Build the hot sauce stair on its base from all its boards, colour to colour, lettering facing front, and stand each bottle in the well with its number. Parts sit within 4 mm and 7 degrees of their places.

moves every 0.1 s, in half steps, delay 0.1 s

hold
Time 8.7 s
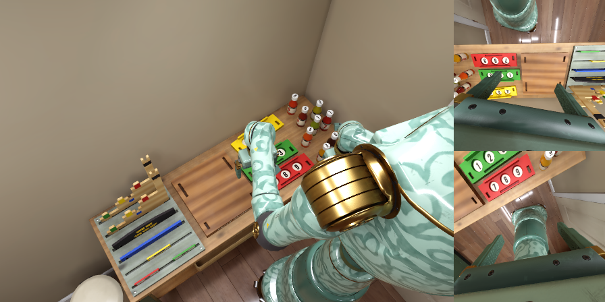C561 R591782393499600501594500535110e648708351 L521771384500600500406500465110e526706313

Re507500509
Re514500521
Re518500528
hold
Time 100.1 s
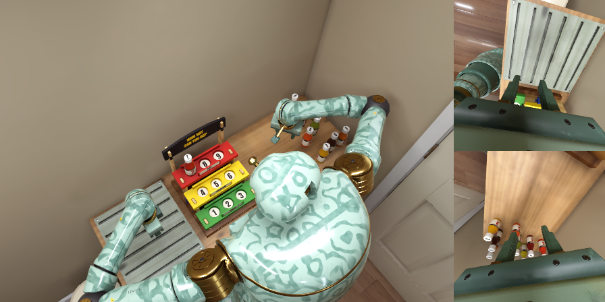C561 R559800440509597521409500541049e626746428 L435800344501600500443501582038e414748275

R585520528503536497500
R583520528501536498500
R583520528501538498500
R584520526501538498500
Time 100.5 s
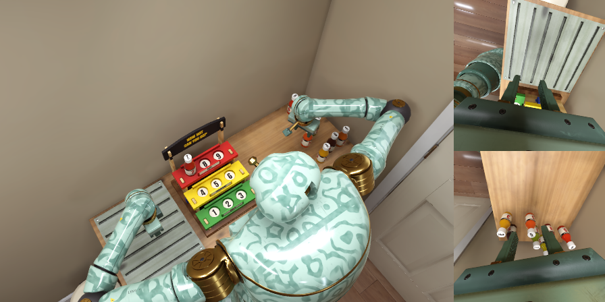C561 R577805446516597519424500565049e638741421 L435800344501600500443501582038e414748275

R584518526501536498500
R583518528502536499500
R582520526502536499503
R582520526501536498500
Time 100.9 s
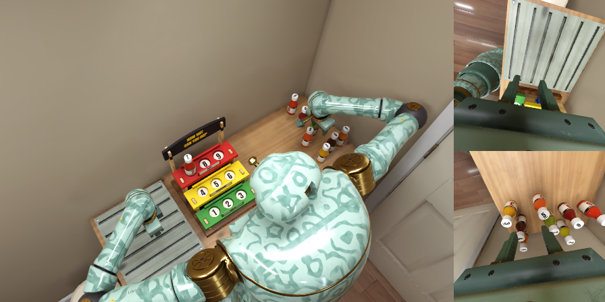C561 R596810452522597514445500584052e646736414 L435800344501600500443501582038e414748275

R582520526501538498500
R582520526501538498500
R580518525501536498500
R566516521501530498500
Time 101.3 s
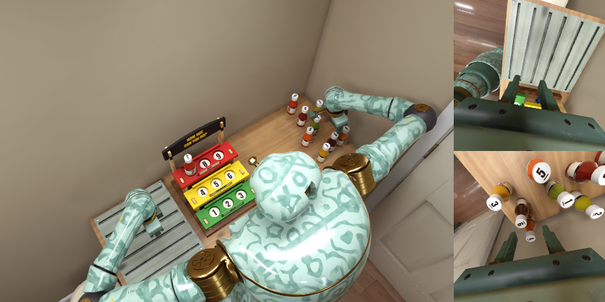C561 R614814458526596507471500596052e649733410 L435800344501600500443501582038e414748275

R552512516501522498500
R529506508500512500500
R509500502500504500500
hold
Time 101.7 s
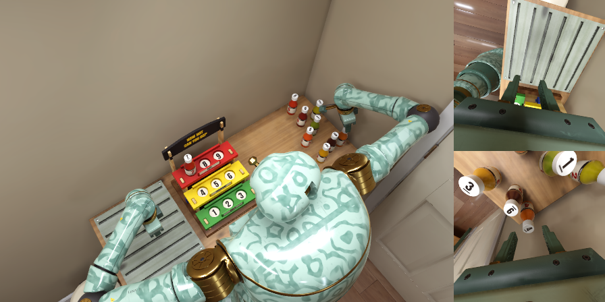C561 R621816461527596505482500598052e650732410 L435800344501600500443501582038e414748275

hold
hold
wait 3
R498500501
hold
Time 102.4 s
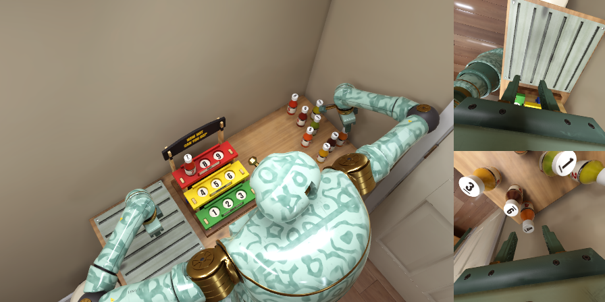C561 R620816461528596505482500598052e650732410 L435800344501600500443501582038e414748275

hold
hold
R510526497
R517552495
R518558497502500499500
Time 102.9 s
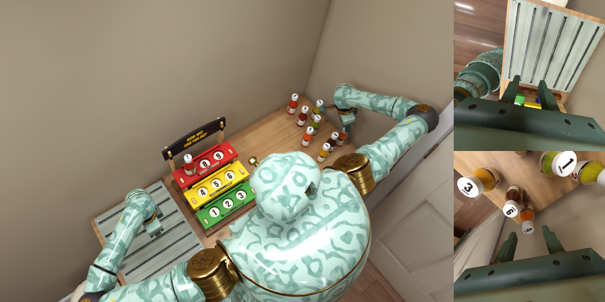C561 R622820460528596505482500598052e649734410 L435800344501600500443501582038e414748275

R515548500
R506526500
R502506499
hold
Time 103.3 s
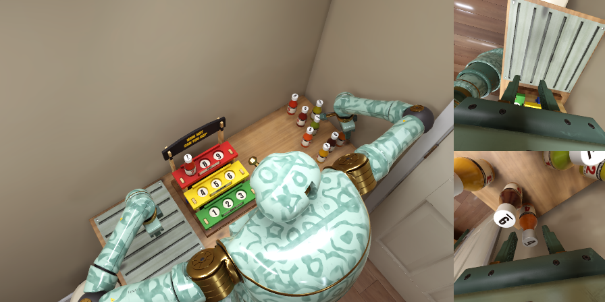C561 R624829460528596505482500598052e648736411 L435800344501600500443501582038e414748275

R502498499500500500460
R500500500500500500460
R500500500500500500460
hold
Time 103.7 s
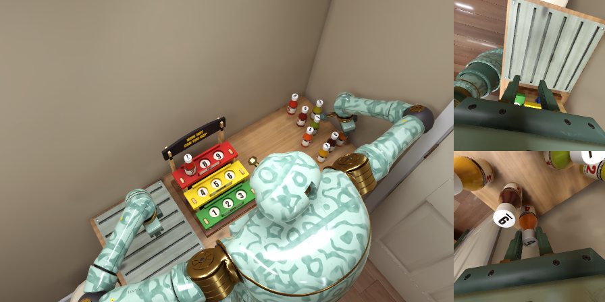C561 R624829460528596505482500598027e648736411 L435800344501600500443501582038e414748275

R500494500
R500472500
R500446500
R498420501
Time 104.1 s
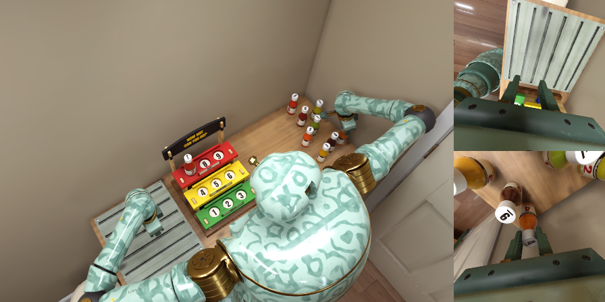C561 R624823460528596505482500598027e650733410 L435800344501600500443501582038e414748275

R498402499500498500500
R498394499
R493394496e518478474
R471402485
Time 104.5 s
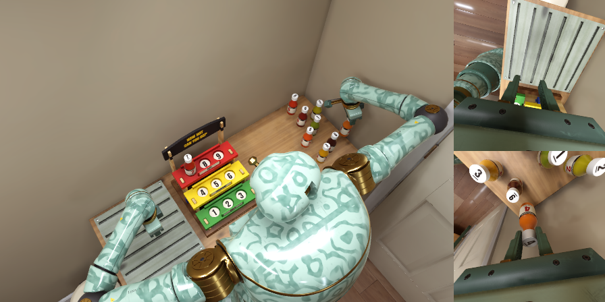C561 R623801460528596506481500598027e653727404 L435800344501600500443501582038e414748275

R447418476500498500500
R426442467
R411468459
R404486457498500501500
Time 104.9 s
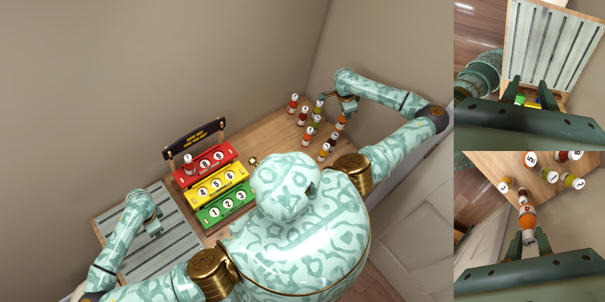C561 R608788453528596507480499598027e652728407 L435800344501600500443501582038e414748275

R402494455
R401498453
R401500453501498502500
R401500453
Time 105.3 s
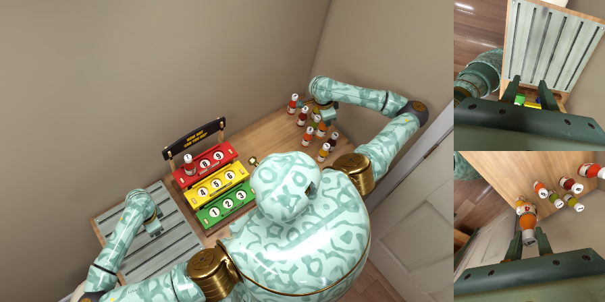C561 R587787443527596507479499598027e641737418 L435800344501600500443501582038e414748275

R403498453498498501500e423524558
R403498453e417504557
R403498453e410488555
R404498455500500500500e404478550
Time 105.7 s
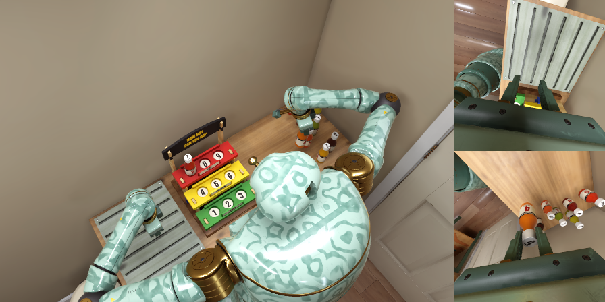C561 R566787433528596506478500598027e623739431 L435800344501600500443501582038e414748275

R404498455e398480542
R403498453501500502500e393482533
R403500451501498502500e391480525
R403500453e388486516
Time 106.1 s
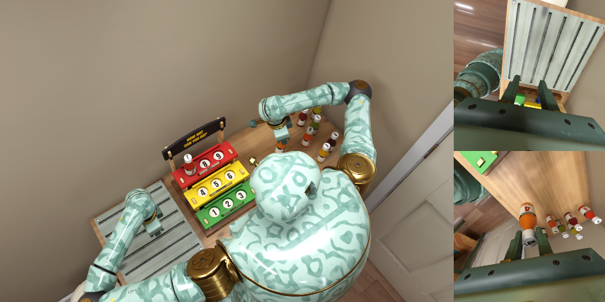C561 R545787423528596507477499597027e599735439 L435800344501600500443501582038e414748275

R401500453
R401500453499500502500
R403500453
R403500451e396506480
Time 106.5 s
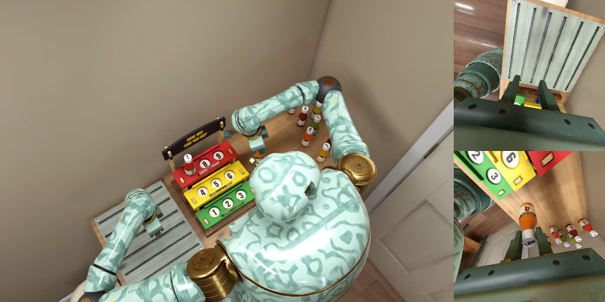C561 R523787413528596507476499597027e574733439 L435800344501600500443501582038e414748275

R403502451499498502500
R403502451
R403502451
R403504451e409510451
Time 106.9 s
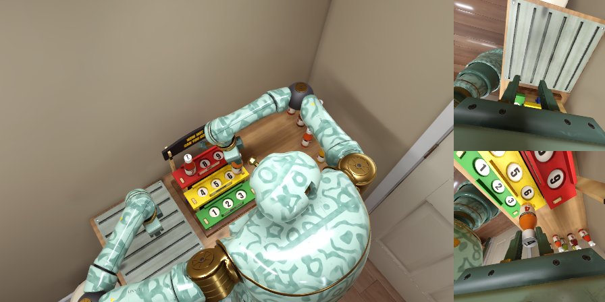C561 R502788402528596508475499597027e551733431 L435800344501600500443501582038e414748275

R403504453499498502500e413516444
R405506452e415514437
R412508455e425514434
R426514461
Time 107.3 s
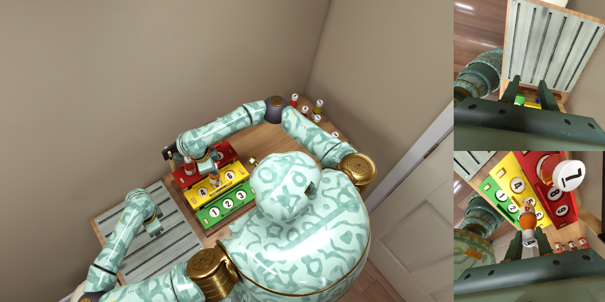C561 R482789392528596508474500597027e533735417 L435800344501600500443501582038e414748275

R444516470
R468512484
hold
hold
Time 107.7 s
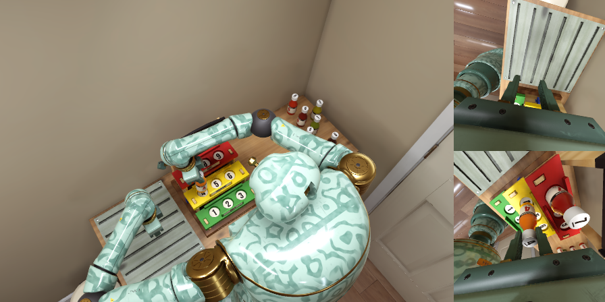C561 R474791388527596508474499597027e527737410 L435800344501600500443501582038e414748275

hold
hold
hold
R502522499
R502544499
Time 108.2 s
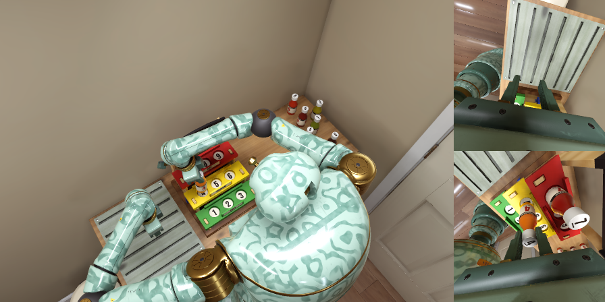C561 R474792388527596507475500597027e527739410 L435800344501600500443501582038e414748275

R502540499
R502526499
R502520499
R502518499
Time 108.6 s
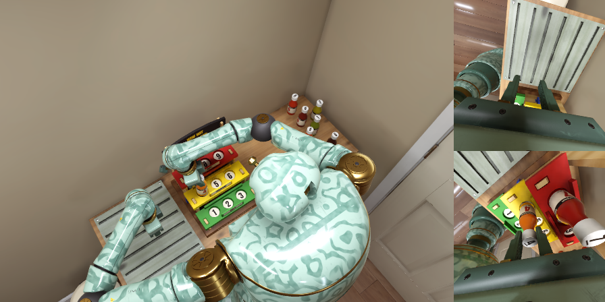C561 R474800388527596507475500597027e527744409 L435800344501600500443501582038e414748275

R500512500
hold
hold
hold
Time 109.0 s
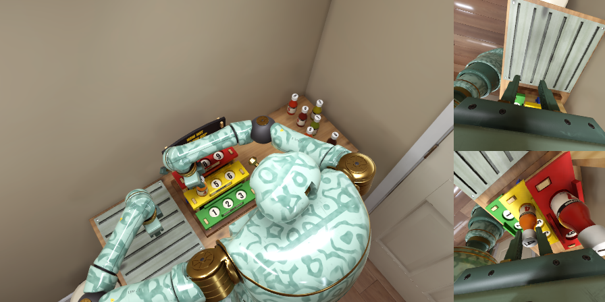C561 R474802388527596507474500597027e527745409 L435800344501600500443501582038e414748275

R502504499500500500513
hold
hold
hold
R495480497
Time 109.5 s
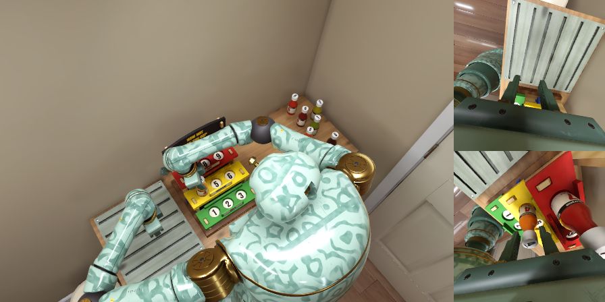C561 R474803388527596507474500597040e527746409 L435800344501600500443501582038e414748275

R486448496
R495434506501502502500e500460508
R523442521499506504500
R553464539497508505500
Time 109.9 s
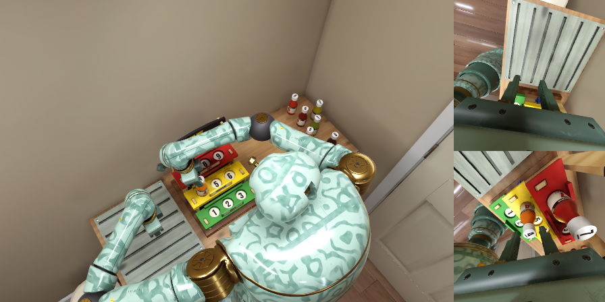C561 R473792389526596507476500597040e529738412 L435800344501600500443501582038e414748275

R573492552497510505500
R584510559499510504503
R586518561499510504500e594520567
R588520560499510504500e598526557
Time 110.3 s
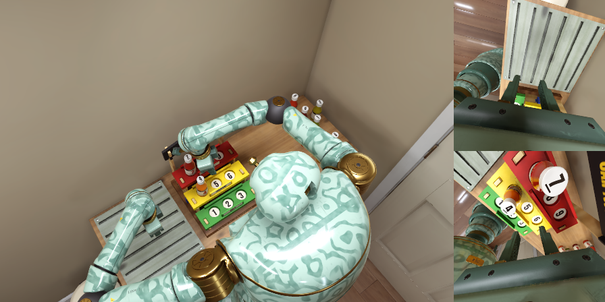C561 R489791401522597504482500598043e547739428 L435800344501600500443501582038e414748275

R588520560499510504500e601524548
R588518560499510504500e603522539
R588520560499510502500e604522530
R586520561499510502500
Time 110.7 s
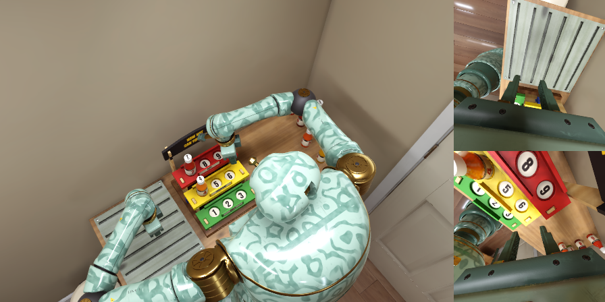C561 R508795414518598502490500599043e570744437 L435800344501600500443501582038e414748275

R586520561499510504503
R586520559499510504500
R586520559499510504500
R586520559501510504500e602520487
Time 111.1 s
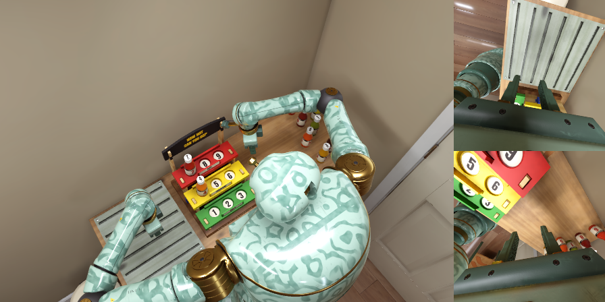C561 R527799427514599500498500600046e593747438 L435800344501600500443501582038e414748275

R586520559501508504500
R586520559500508506500
R586518559502510506500
R586518561501510504503
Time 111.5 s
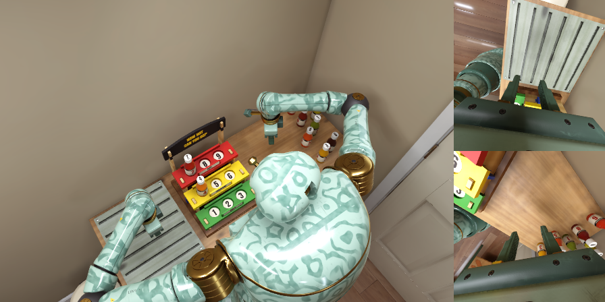C561 R545804440510600499505500600046e614750433 L435800344501600500443501582038e414748275

R586520561501510504500
R586520559502510506500
R586518559502510506500
R584518559502510506500
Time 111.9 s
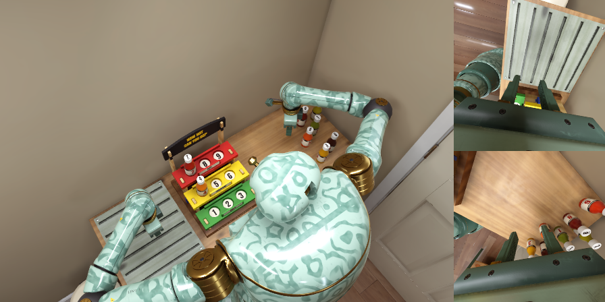C561 R564808454506600499512500599049e629747426 L435800344501600500443501582038e414748275

R584518559502510506500
R584518559502510506503
R583518557502508506500
R575516551503508503500
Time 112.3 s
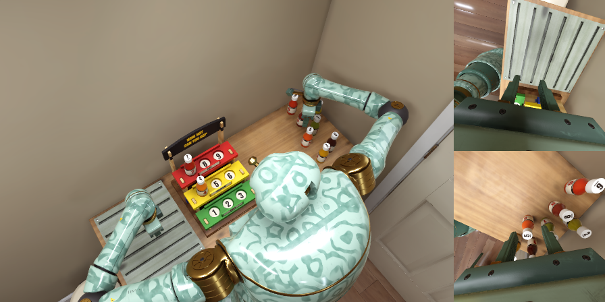C561 R583813467501600499520501598052e637744421 L435800344501600500443501582038e414748275

R562514541
R541508528
R516502512500500500500
R502500501
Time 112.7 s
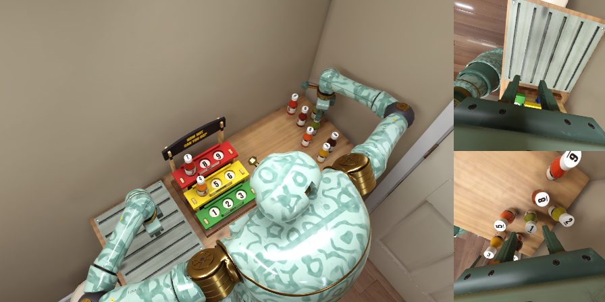C561 R594815475500600500522500598052e638744420 L435800344501600500443501582038e414748275

hold
hold
hold
R499528498
R501556498502502499500
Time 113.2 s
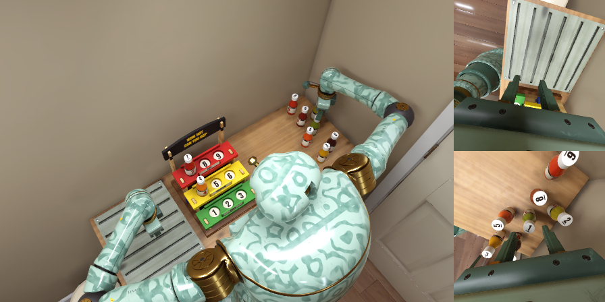C561 R594818475500600500522500598052e638745420 L435800344501600500443501582038e414748275

R501560498
R502550499
R500528500
R499508498
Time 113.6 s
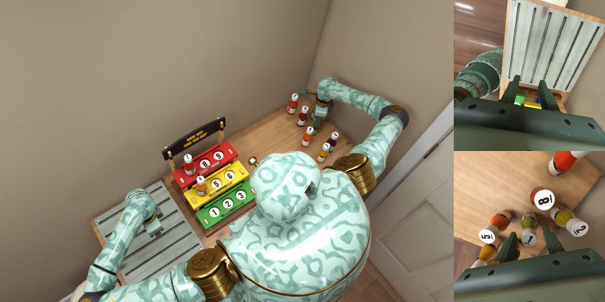C561 R594828475500600500523500597052e636749421 L435800344501600500443501582038e414748275

hold
R502498499500500500460
R502498499500500500460
R500498500500500500460
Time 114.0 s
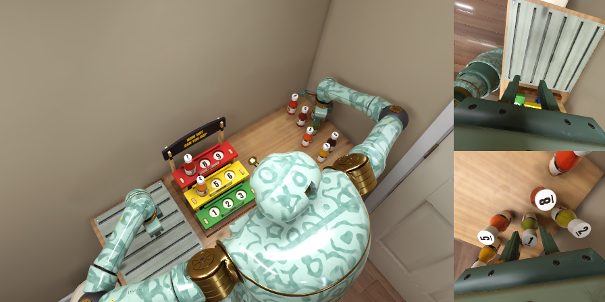C561 R594828475500600501523499597027e636749421 L435800344501600500443501582038e414748275

hold
R500494500
R500472500
R500442500
R499414498
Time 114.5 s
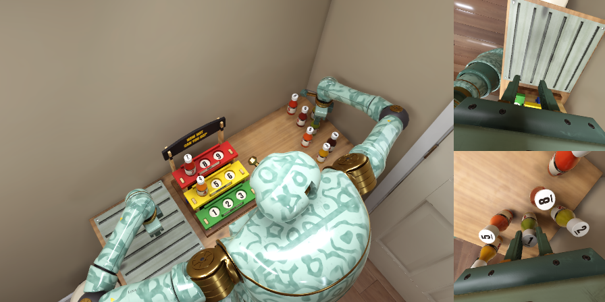C561 R594825475500600500523500597027e638746420 L435800344501600500443501582038e414748275

R498398499
R494392493
R487394483
R469410463
